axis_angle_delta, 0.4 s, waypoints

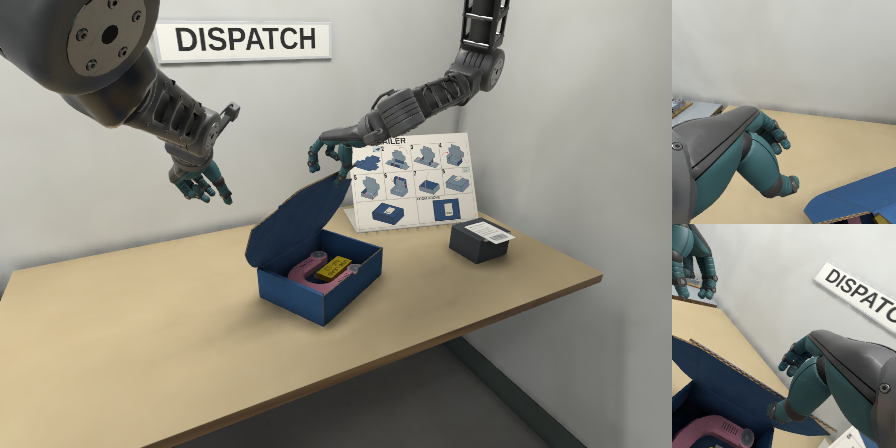R 276 -46 289, 35 0 -94, 94 0 35, 48, tips 16 16 125, 23 79 125, 6 78 126, -10 40 66. L 379 177 284, -4 -49 -87, -100 -1 5, 40, tips 15 -19 124, 24 -74 125, 6 -75 125, -10 -40 67. Base. Camera -234 652 577, 51 -74 -43, -82 -57 0

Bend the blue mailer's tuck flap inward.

right position: -3.1 0.0 3.5; rotation: -0.08 1.00 0.00 5.4; gripper: 4.8; thumb: 0.0 0.0 0.0; index: 0.0 0.0 0.1; middle: 0.0 0.0 0.0; ring: 0.0 0.0 0.0
left position: 0.0 0.0 0.0; gripper: 4.0; thumb: 0.0 0.0 0.0; index: 0.0 0.0 0.0; middle: 0.0 0.0 0.0; ring: 0.0 0.0 -0.1
base: 0.0 0.0 0.0
